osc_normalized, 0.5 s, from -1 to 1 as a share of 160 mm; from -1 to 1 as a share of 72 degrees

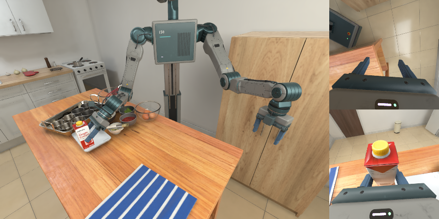R 626 -513 1039, 49 -67 -56, -80 -59 1, 55. L 749 309 1056, -4 -4 -100, 90 43 -5, 84. Camera 1231 -158 1504, -87 5 -50, 8 100 -4

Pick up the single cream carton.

[0.410, 0.306, 0.168, 0.001, -0.001, 0.277, 0.06, 0.078, -0.279, 0.103, -0.006, -0.006, -0.254, -0.34]
